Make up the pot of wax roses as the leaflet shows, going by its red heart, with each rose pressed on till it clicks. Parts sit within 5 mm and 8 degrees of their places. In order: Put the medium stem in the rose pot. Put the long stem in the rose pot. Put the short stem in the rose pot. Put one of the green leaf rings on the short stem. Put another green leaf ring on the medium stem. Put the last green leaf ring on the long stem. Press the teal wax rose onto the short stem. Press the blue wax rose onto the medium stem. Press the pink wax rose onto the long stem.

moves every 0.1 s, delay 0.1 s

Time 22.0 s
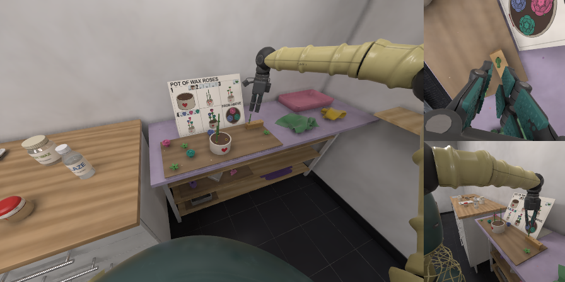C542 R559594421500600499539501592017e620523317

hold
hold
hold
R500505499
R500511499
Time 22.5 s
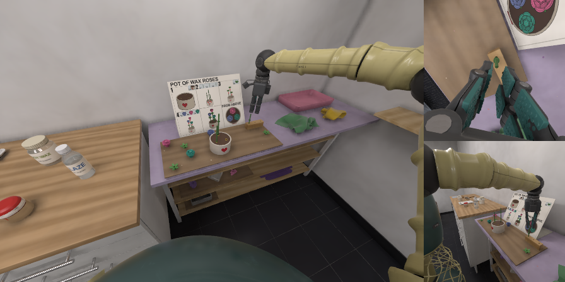C542 R560596421500600500539500592017e620524317

R500518500
R500521500
R499518500
R500512500
hold
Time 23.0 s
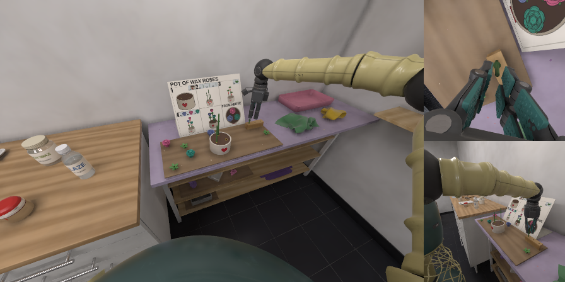C542 R560605421500600500539500592017e621527318

R499502499
R499500500500500500483
hold
hold
hold
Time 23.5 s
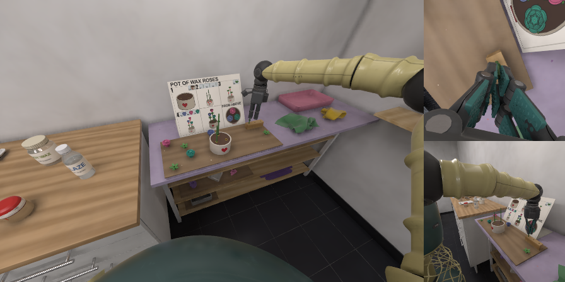C542 R560606421500600500539500592005e621528319

R500499499
R500494499
R500486500
R499472500
R499461500
R500455500
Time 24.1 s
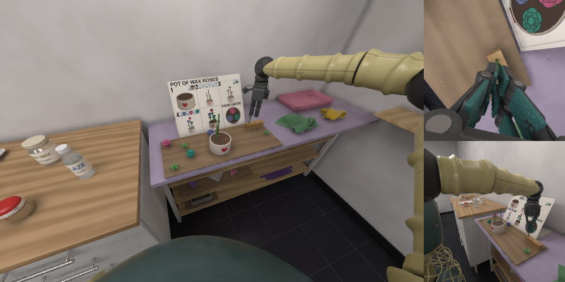C542 R560602421500600500538500592005e621525318

R499456498
R493462492
R485471484
R476481473
R469489465
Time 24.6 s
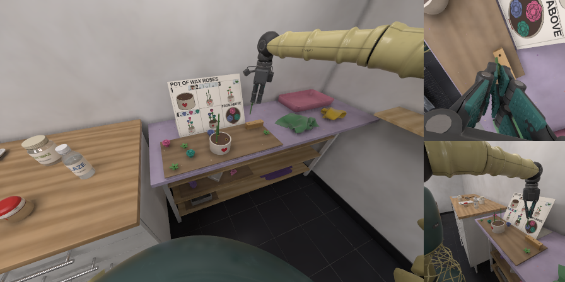C542 R557579417500600500539500592005e619516314

R466495461
R465500459
R466505460
R465509460
R466513461
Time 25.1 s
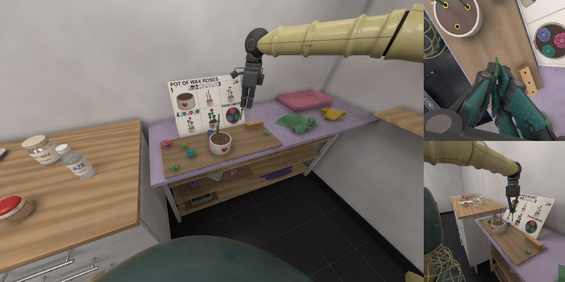C542 R541577399500600501539499592005e620508307

R467516463
R472517469
R478517475
R487514485
R494511493
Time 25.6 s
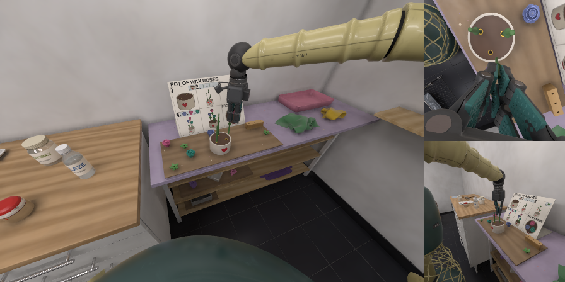C542 R524585379500600500539500592005e618505307

R498506497
hold
hold
hold
R500501500
R500503500
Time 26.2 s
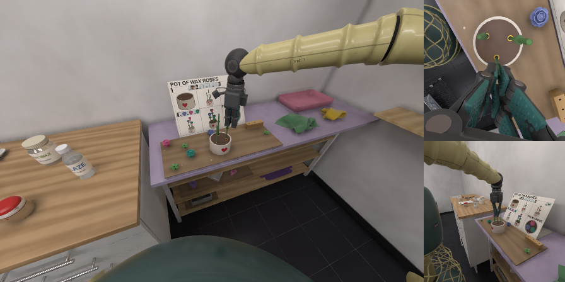C542 R522588377500600500539500592005e617506307

R500504500
R500505500
R500506500
R499506500
R499505500
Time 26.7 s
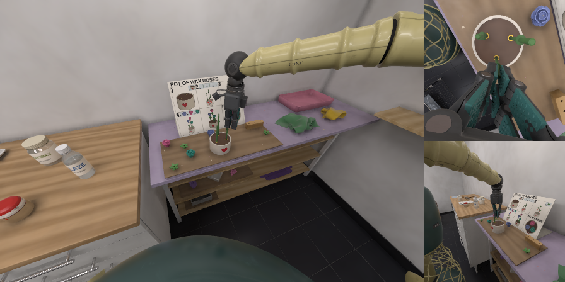C542 R522591377500600500539500592005e617506308

hold
R500502499
hold
R500500500
hold
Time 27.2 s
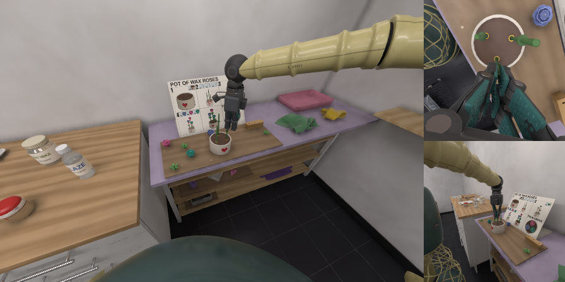C542 R522592377500600500539500592005e618507308

hold
R499504500
R499508500e498499501
R500513500
R500514499
R500513499
